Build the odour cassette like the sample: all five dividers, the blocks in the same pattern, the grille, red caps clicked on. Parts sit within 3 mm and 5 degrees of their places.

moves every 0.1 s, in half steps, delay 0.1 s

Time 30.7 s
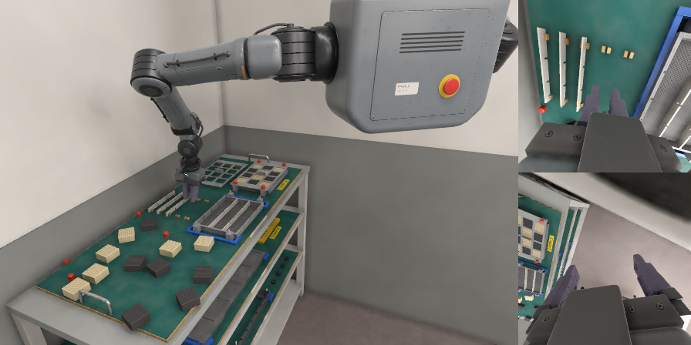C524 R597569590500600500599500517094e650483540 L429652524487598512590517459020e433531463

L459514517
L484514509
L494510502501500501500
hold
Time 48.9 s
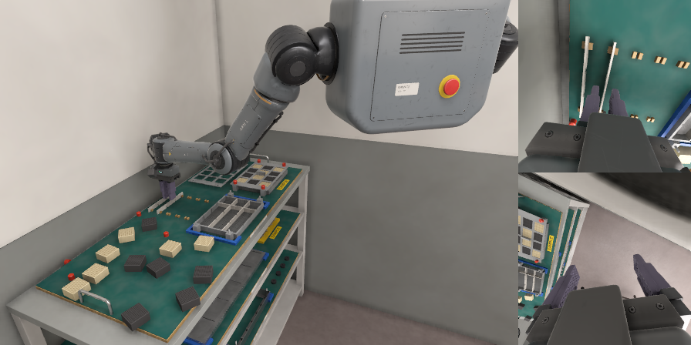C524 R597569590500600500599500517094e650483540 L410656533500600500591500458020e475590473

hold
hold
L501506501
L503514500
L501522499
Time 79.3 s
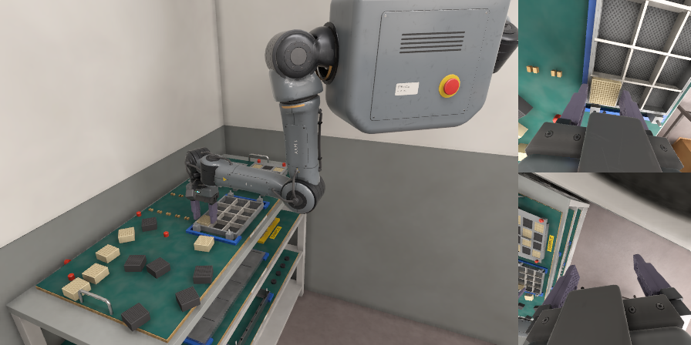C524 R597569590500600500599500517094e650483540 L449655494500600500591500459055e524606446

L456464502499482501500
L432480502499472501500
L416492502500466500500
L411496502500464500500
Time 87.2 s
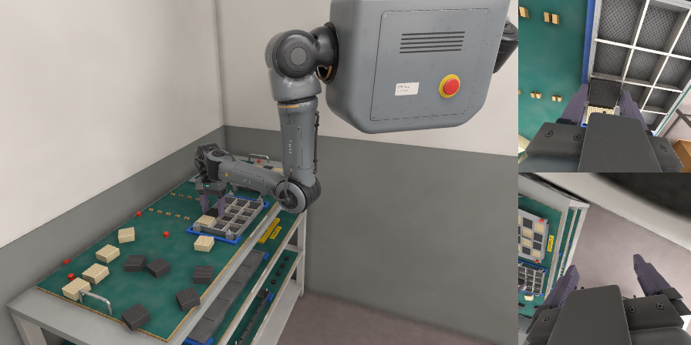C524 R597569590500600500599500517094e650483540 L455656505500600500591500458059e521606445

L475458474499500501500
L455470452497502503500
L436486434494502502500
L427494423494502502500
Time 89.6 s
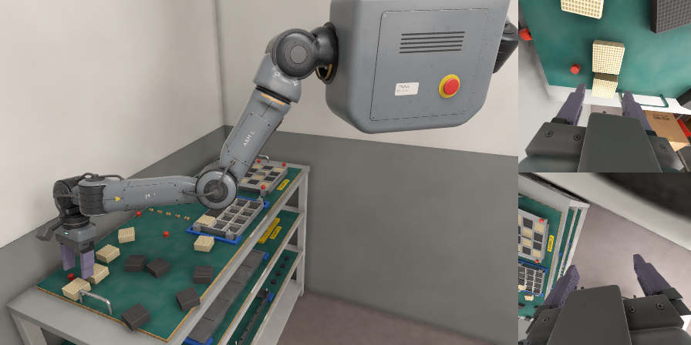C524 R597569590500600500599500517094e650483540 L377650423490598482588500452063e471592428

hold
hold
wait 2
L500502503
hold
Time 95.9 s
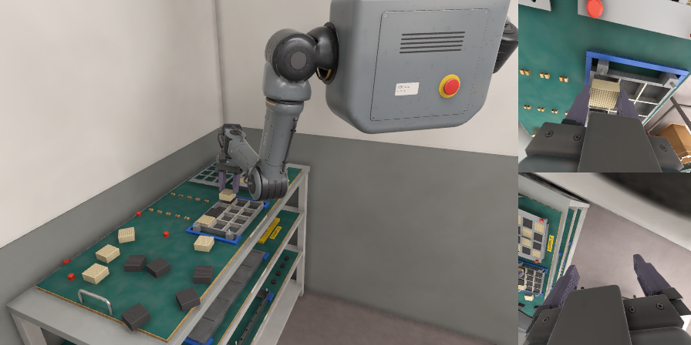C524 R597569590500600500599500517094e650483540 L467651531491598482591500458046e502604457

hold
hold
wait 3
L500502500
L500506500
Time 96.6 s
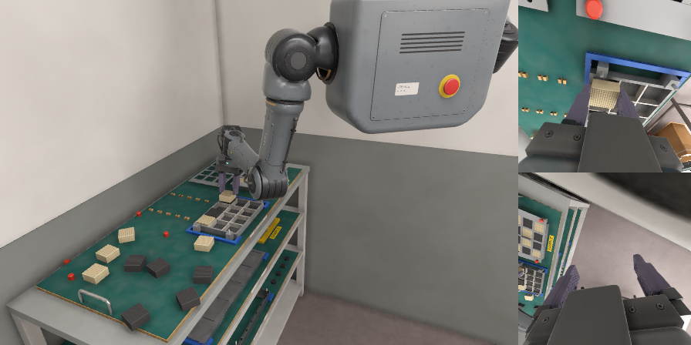C524 R597569590500600500599500517094e650483540 L467651532492598481591500458046e502604457

L500508500
L500510500
L500520500
L500526500
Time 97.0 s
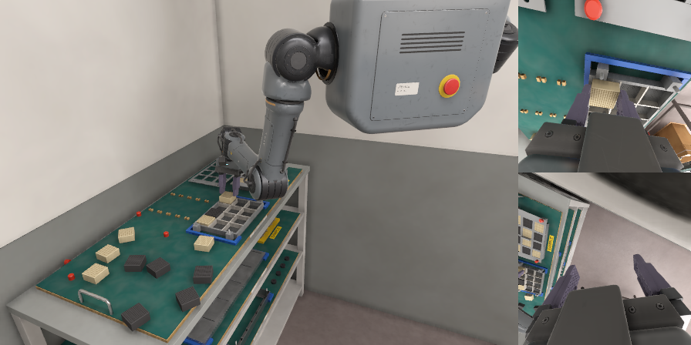C524 R597569590500600500599500517094e650483540 L467654532492598481591500458046e501604457

L500518500
L500506500
hold
hold
L500500500500500500510
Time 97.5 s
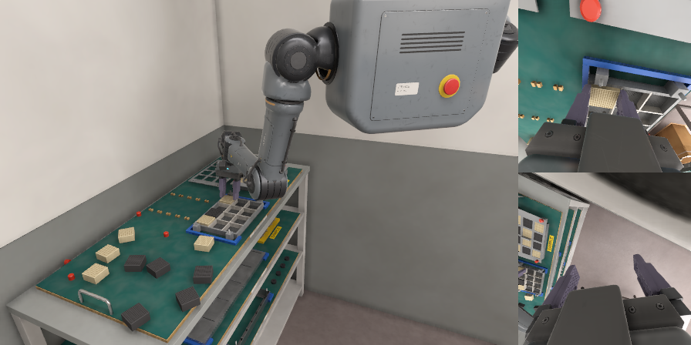C524 R597569590500600500599500517094e650483540 L467657532491598481591500458046e501604457

L500500500500500500509
hold
hold
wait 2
L500494500500500500508
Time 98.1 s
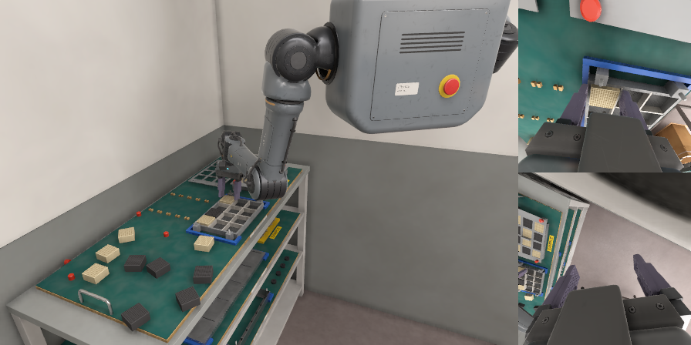C524 R597569590500600500599500517094e650483540 L467657532491598481591500458055e501604457

L500482500
L491470492501498501500
L473462481503494500500
L451468466503486500500
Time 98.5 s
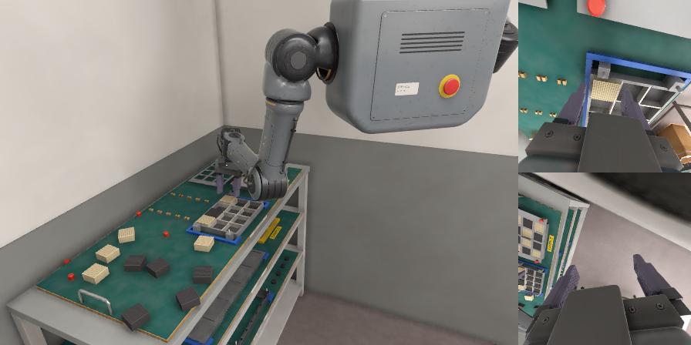C524 R597569590500600500599500517094e650483540 L464651530492598482592501460063e501604456

L429484453504480499500
L416496444506478500500
L411500442506478500500
L410500441507476499500
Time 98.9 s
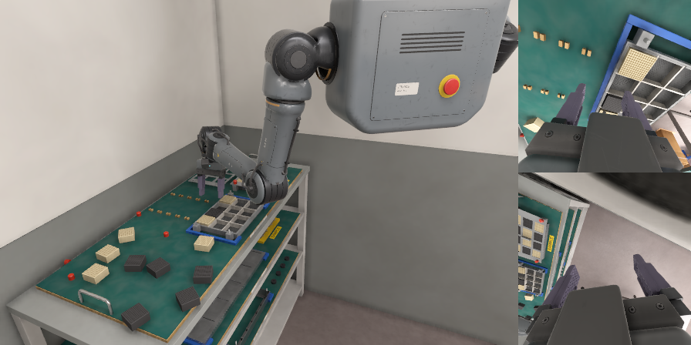C524 R597569590500600500599500517094e650483540 L449649520494599484596501474063e501604453

L410500441508476501500
L410500441507476502500
L410500441506476500500
L410500444506476500500
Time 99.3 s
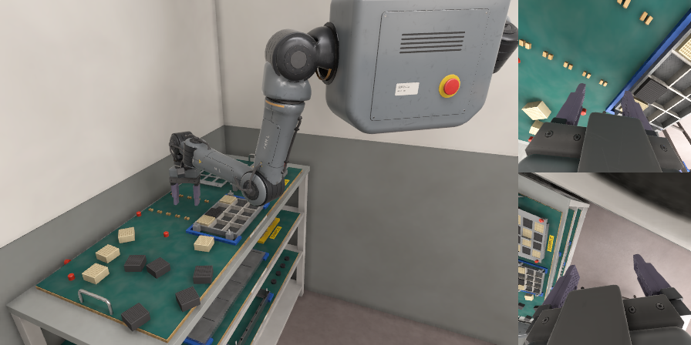C524 R597569590500600500599500517094e650483540 L429649507497599489600502492063e498604452

L410498441506476500500
L410500441506476500500
L410500441507476502500
L411500442507476502500
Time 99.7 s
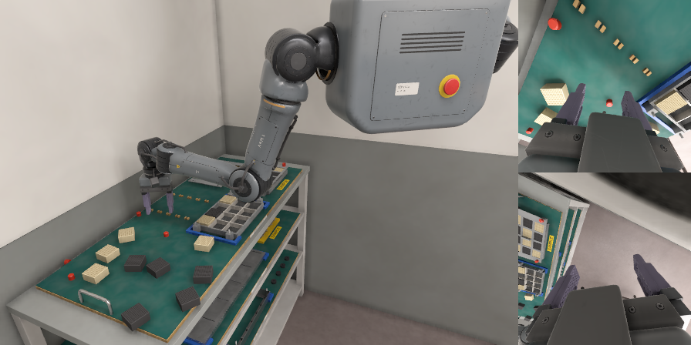C524 R597569590500600500599500517094e650483540 L407649492500600495599501513063e488601454

L411500442506478500500
L420504448506480500500
L436512458506482500500
L461520474503488500500
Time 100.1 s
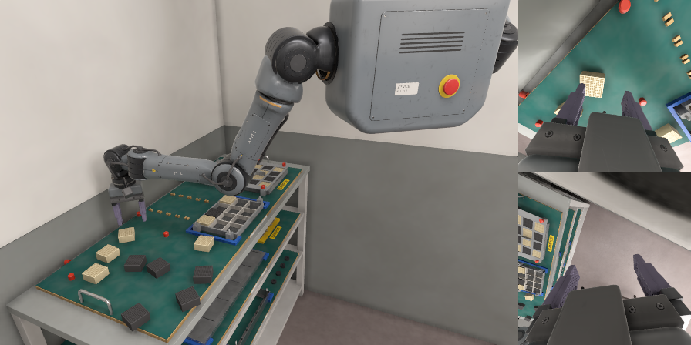C524 R597569590499600500599501517094e650483540 L389650481500600500596500529063e476596455

L481522488
L495516497
hold
hold
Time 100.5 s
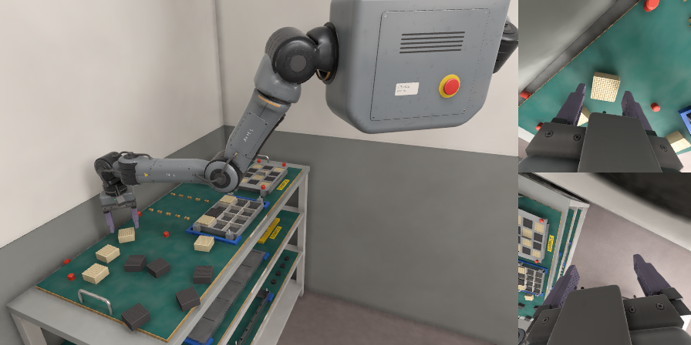C524 R597569590500600500599500517094e650483540 L387653479500600500595500531063e474594455

hold
L500506500
L501512499
L501516499
L501520501
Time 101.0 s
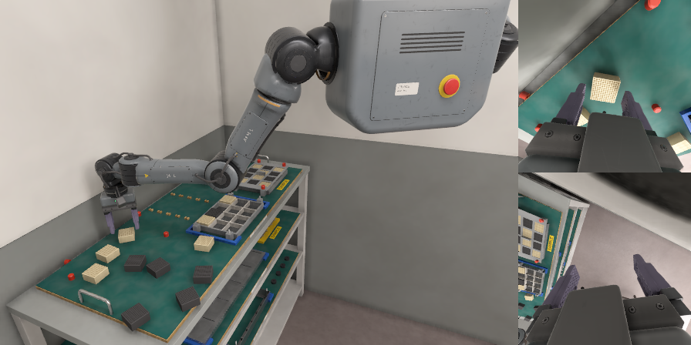C524 R597569590500600500599500517094e650483540 L387655479500600500595500531063e474595455

L501516501
L500510500
hold
hold
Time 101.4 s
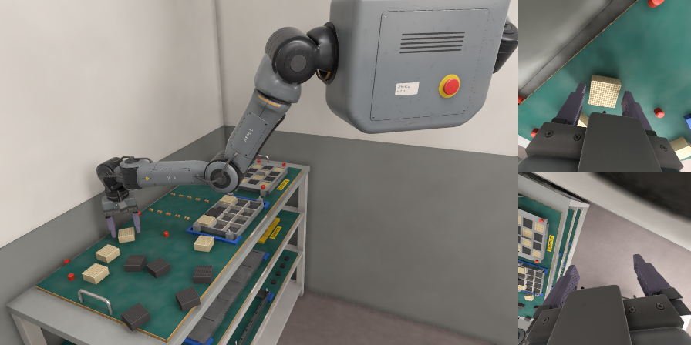C524 R597569590500600500599500517094e650483540 L387658479500600500595500531063e474595455

L500500500500500500478
hold
hold
hold
hold
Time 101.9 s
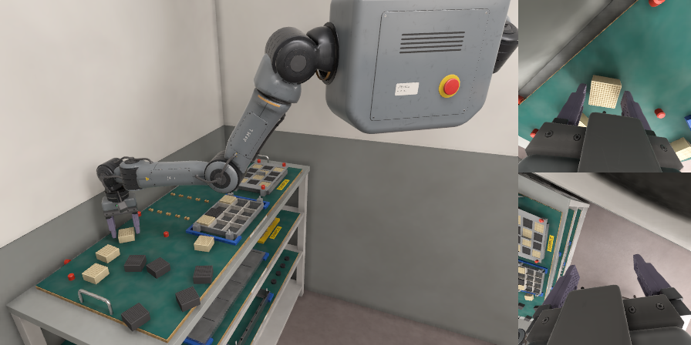C524 R597569590500600500599500517094e650483540 L387658479500600500595500531047e474595455

hold
hold
L500500500500500500493
L500500500500500500504
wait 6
L500488500
L501474501
L504456502
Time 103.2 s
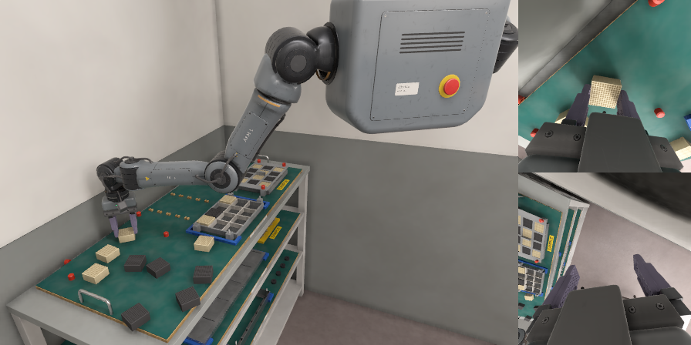C524 R597569590500600500599500517094e650483540 L387657479500600500595500531046e474595455

L515446505500502500500
L536454514500508500500
L561472523500514500500
L580488530500516500500
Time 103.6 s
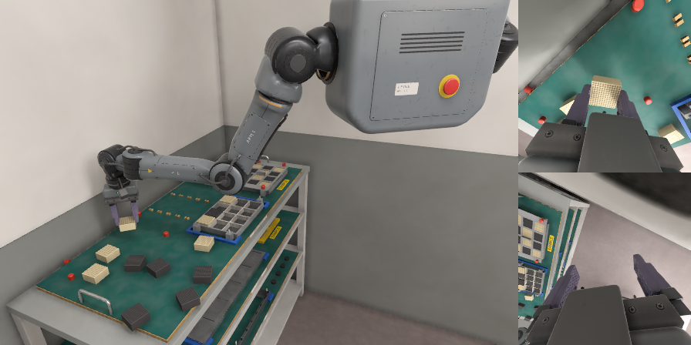C524 R597569590500600500599500517094e650483540 L391647480499600500596501528046e478597455

L593498535499518499500
L597500537500520497500
L594500537501520499500
L594502537500520500500
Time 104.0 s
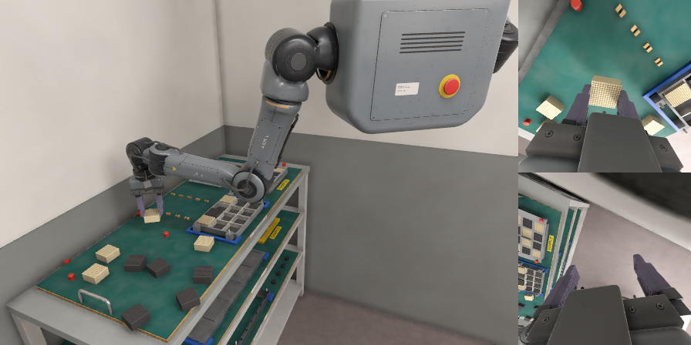C524 R597569590500600500599500517094e650483540 L411645488500600500599500514046e494603455

L594502537499520499500
L594500537501520499500
L594500537501520499500
L597500537500520500500
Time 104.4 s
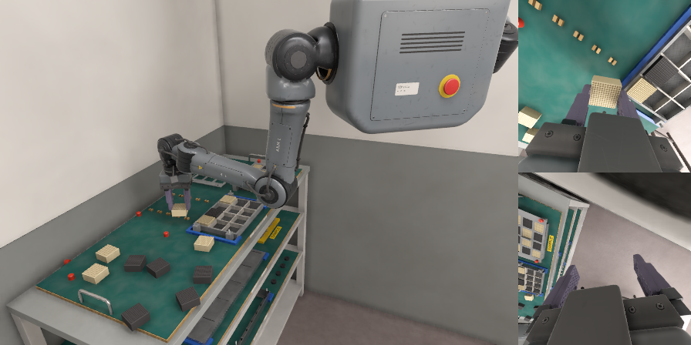C524 R597569590500600500599500517094e650483540 L434645497499600500600501497046e513606451

L594500537500520500500
L594502537499520499500
L594502537500520497500
L596500536501520499500
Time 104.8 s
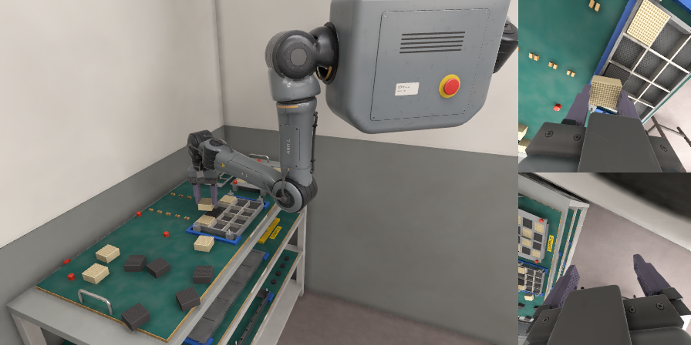C524 R597569590500600500599500517094e650483540 L455645505499600499598501482046e522606445

L597500537500518500500
L594500537500518500500
L591500537501520499500
L582506532500518497500
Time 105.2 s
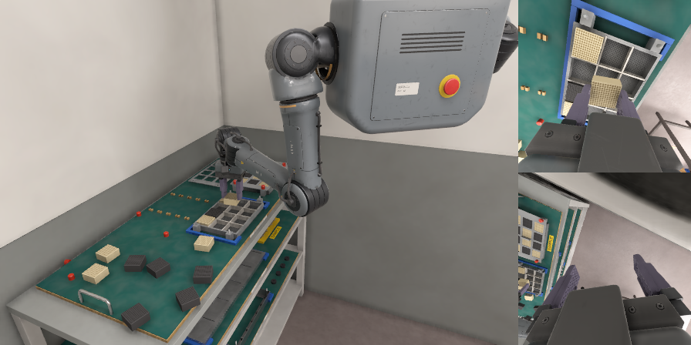C524 R597569590500600500599500517094e650483540 L477645513499600500595501467046e526605439

L566514527499514499500
L542522517500508500500
L519528507501504499500
L507524502
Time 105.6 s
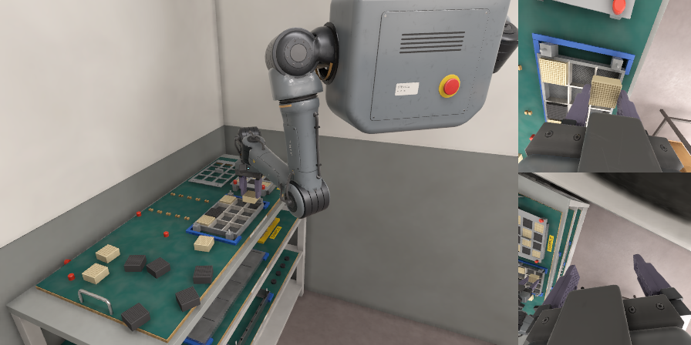C524 R597569590500600500599500517094e650483540 L489648518499600500591501459046e525605437

L501516501
hold
hold
hold
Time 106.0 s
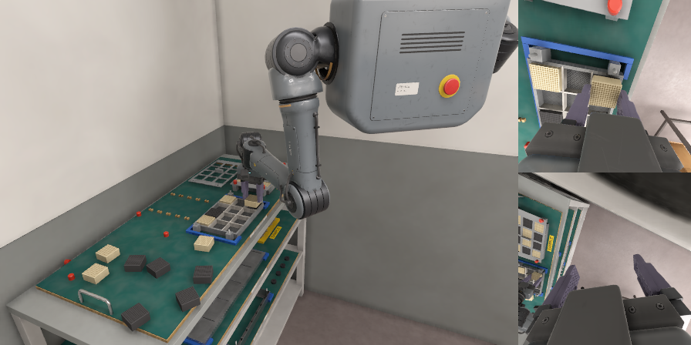C524 R597569590500600500599500517094e650483540 L489652518500600500591500459046e525605436

L500500500
hold
L500502500
L500504500
L500506500
L499508499
L499516499
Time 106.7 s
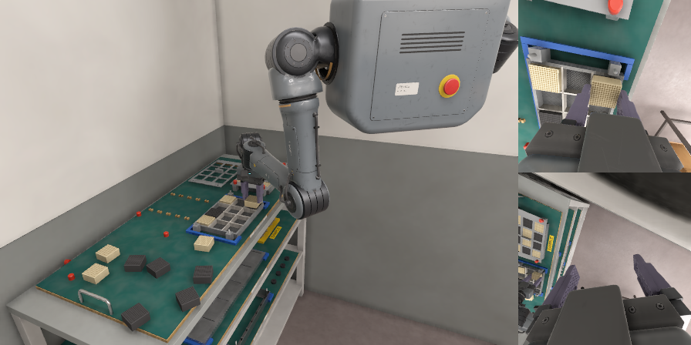C524 R597569590500600500599500517094e650483540 L489653518500600500591500459046e525605436

L500526500
L500524500
hold
hold
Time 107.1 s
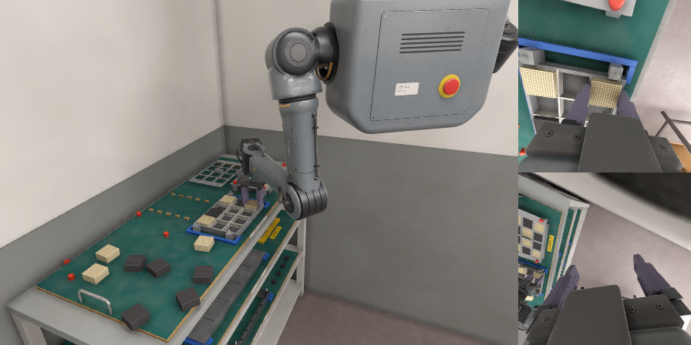C524 R597569590500600500599500517094e650483540 L489658518500600500591500459046e524605435

hold
L500500500499500501510
L500500500499500501509
L500500500500500500500
hold
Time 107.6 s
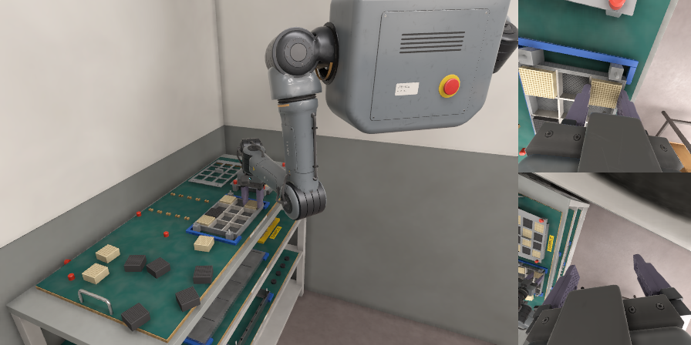C524 R597569590500600500599500517094e650483540 L489657518500600500591500459052e523605435

hold
hold
L500494500500500500508
L500480500
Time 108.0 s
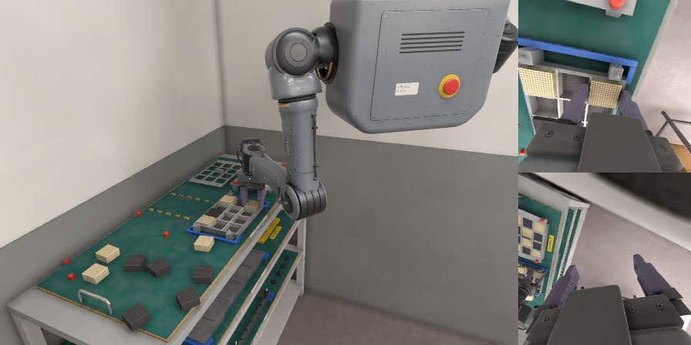C524 R597569590500600500599500517094e650483540 L489658518500600500591500459055e523605435

L492468494500496500500
L477460480500490500500
L457466461500482500500
L437482444500472500500
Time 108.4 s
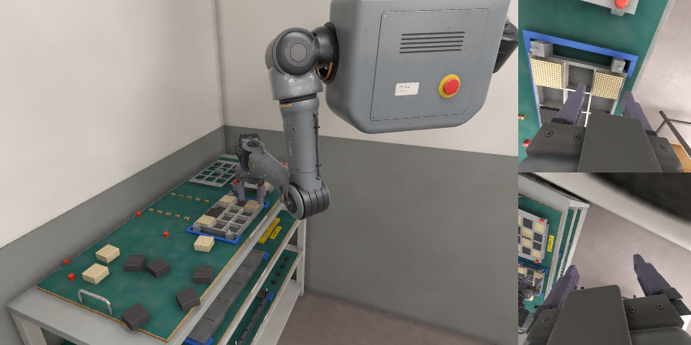C524 R597569590500600500599500517094e650483540 L486650515500600500593500464063e527605435

L425494433500466500500
L421500429500464500500
L419500427499464501500
L418500428499464501500
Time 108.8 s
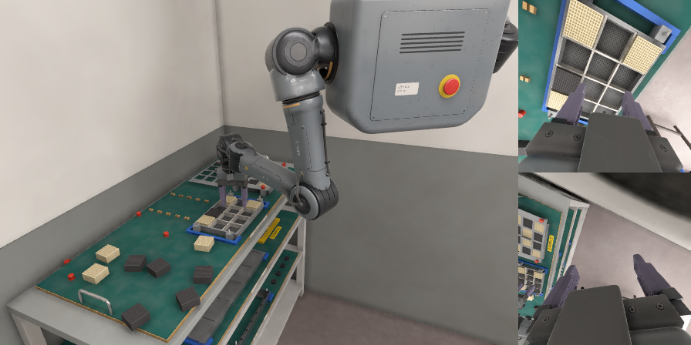C524 R597569590500600500599500517094e650483540 L469649500500600500599500489063e531604435

L418500428500464500500
L419500427500464500500
L421500426499464501500
L422500424499464501500
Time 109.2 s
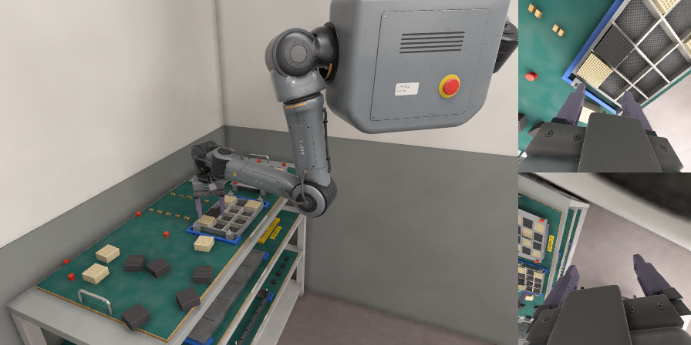C524 R597569590500600500599500517094e650483540 L452649484501600500599499516063e529605440

L430500421499464501500
L440498417499462501500
L449500412499462501500
L452500409499462501500
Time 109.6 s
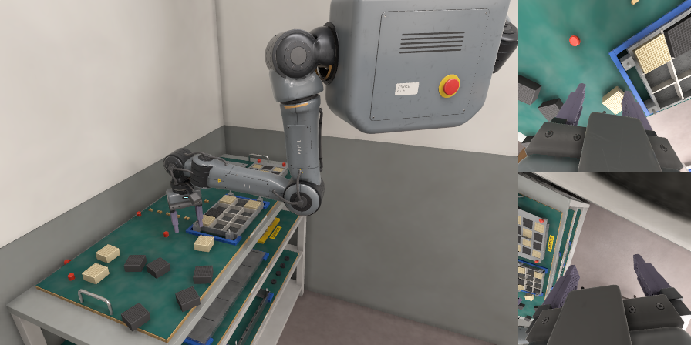C524 R597569590500600500599500517094e650483540 L437649466500600500590500544063e523606443

L453500408499462501500
L454500409500464500500
L460506418500468500500
L468514437499474501500
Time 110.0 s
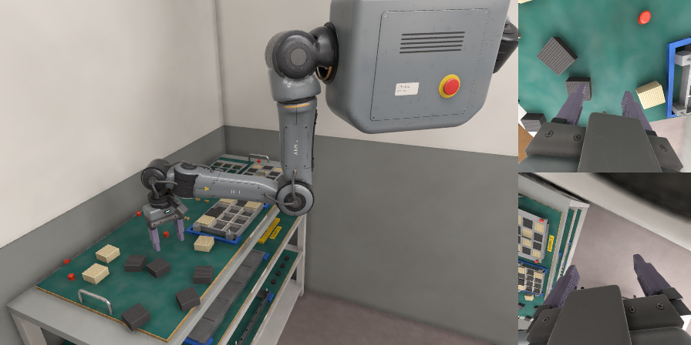C524 R597569590500600500599500517094e650483540 L427649446501600500574499567063e516606443

L480520459499482501500
L491520478
L498516494500498500500
hold
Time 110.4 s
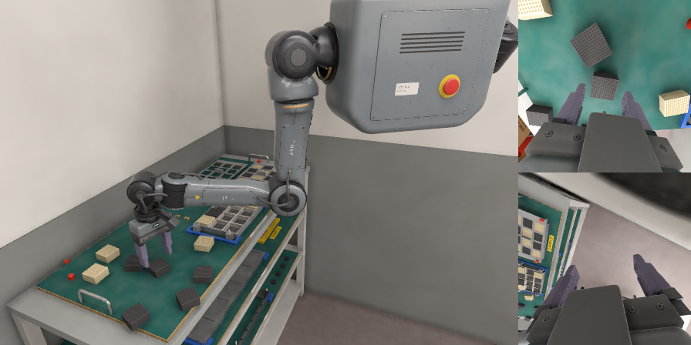C524 R597569590500600500599500517094e650483540 L423653438500600500566500575063e513606443

hold
hold
L501506499
L501512499
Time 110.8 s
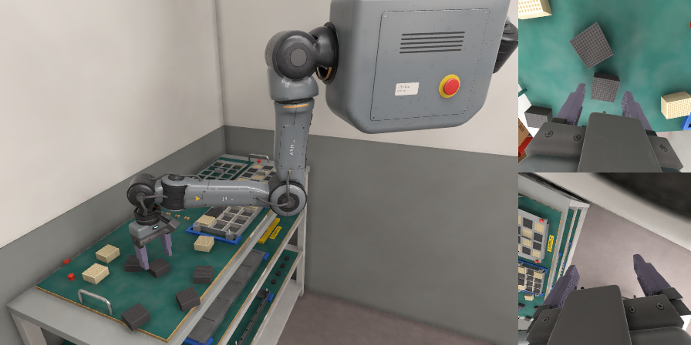C524 R597569590500600500599500517094e650483540 L423654438500600500566500575063e513606443

L503516500
L501518501
L500516500
L500512500
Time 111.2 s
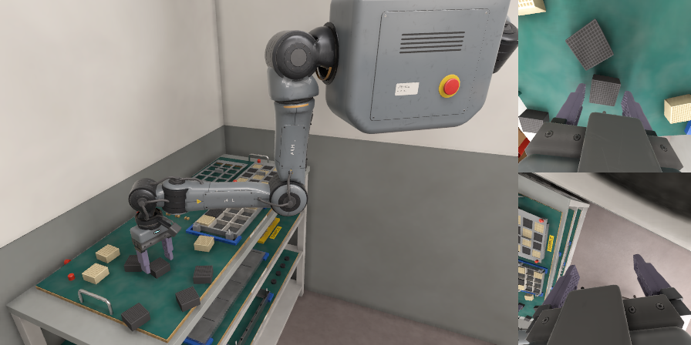C524 R597569590500600500599500517094e650483540 L424657438500600500566500575063e514606443

hold
hold
L500500500499500501478
hold
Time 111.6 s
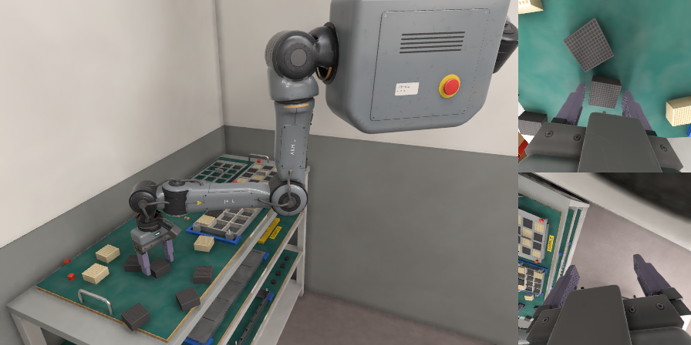C524 R597569590500600500599500517094e650483540 L424658438500600500566500575063e514606443

hold
hold
hold
hold
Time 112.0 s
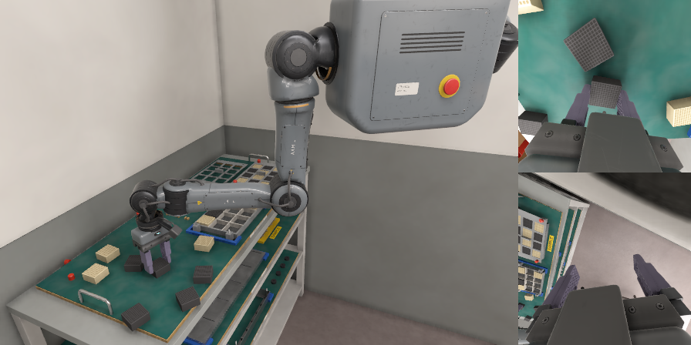C524 R597569590500600500599500517094e650483540 L424658438500600499566501575046e514606443

hold
L500498500500500500493
L500500500500500500504
hold
L500500500
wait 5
L499498499
hold
hold
hold
hold
Le496500493
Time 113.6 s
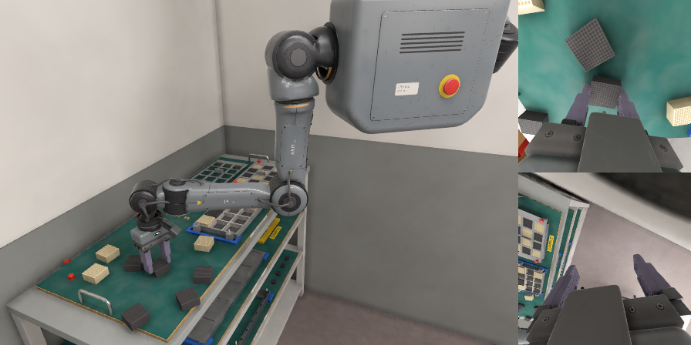C524 R597569590500600500599500517094e650483540 L424658438500600499566501575046e514606443

hold
Le494500487
Le491498484
Le490498485
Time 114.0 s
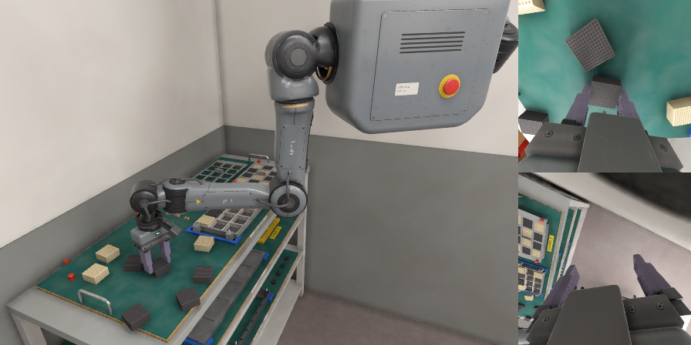C524 R597569590500600500599500517094e650483540 L423658438500600500566501575046e513606440

L500492500
L500480500
L500462503500502500500
L504444507501504499500
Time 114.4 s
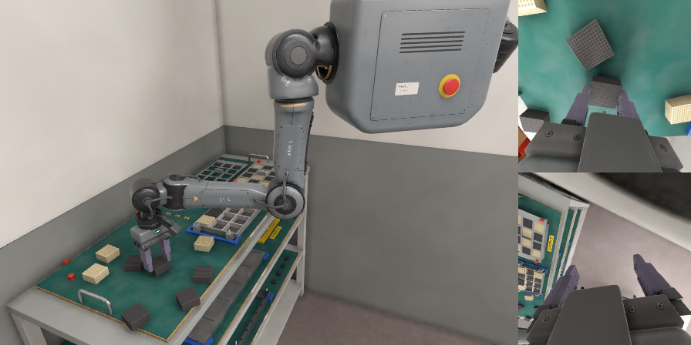C524 R597569590500600500599500517094e650483540 L424655438500600499566501575046e512606437

L510448523501512499500
L519466539500522500500
L528484556500530500500
L533494564500534500500
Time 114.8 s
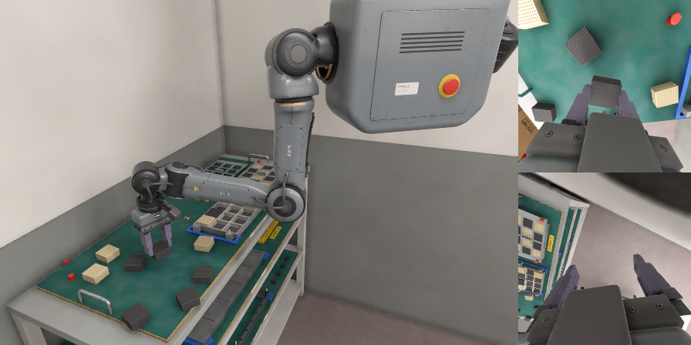C524 R597569590500600500599500517094e650483540 L426646443500600500573501568046e513605434

L531500568500536500500
L531502568501538499500
L531500568501538499500
L533500570500536500500
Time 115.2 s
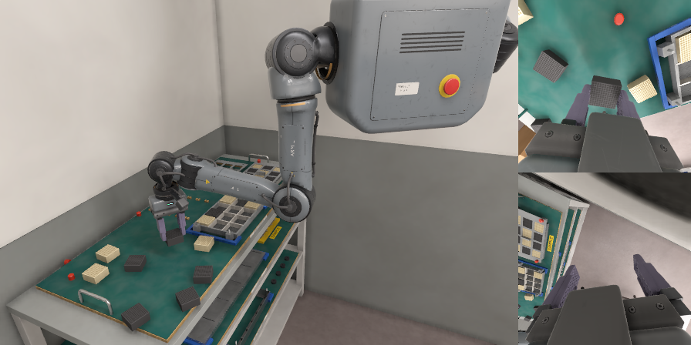C524 R597569590500600500599500517094e650483540 L434645459500600500591500542046e519605434

L533500567500536500500
L536500564501538499500
L546500561501538499500
L560500556500536500500e517496477
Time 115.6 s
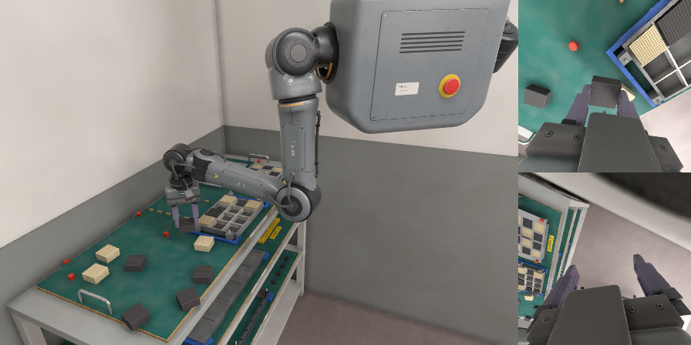C524 R597569590500600500599500517094e650483540 L442645474500600500599500515046e522605434

L575500548500536500500e523494466
L584500543500536500500e532492466
L589500544501538499500e530490468
L589500544501538499500e523490466
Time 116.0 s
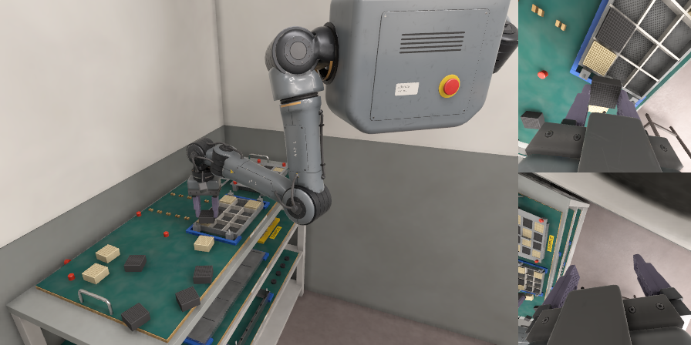C524 R597569590500600500599500517094e650483540 L456645484499600499600501490046e526604428

L583502539501534499500
L573508534501530499500
L552516526500522500500
L530526516500512500500
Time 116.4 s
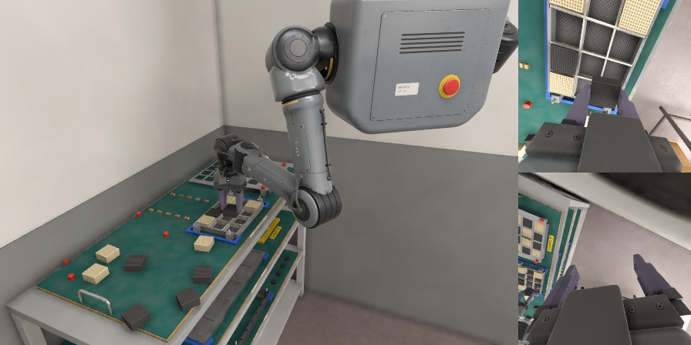C524 R597569590500600500599500517094e650483540 L476647493499600500593501462046e528602420

L511528506500506500500
L504522502
L500512500
hold
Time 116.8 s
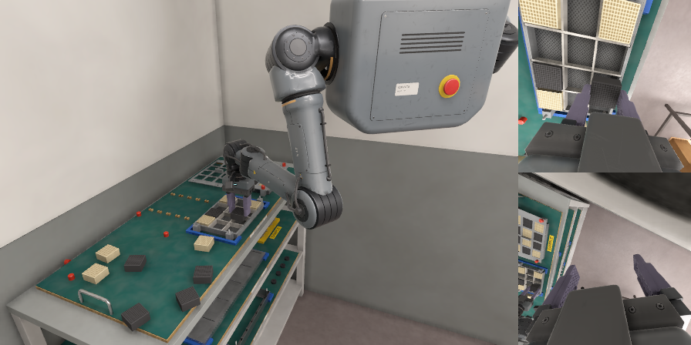C524 R597569590500600500599500517094e650483540 L479652494499600500591501458046e529601419

hold
hold
L500502500
L500504500501500499500
L500508500
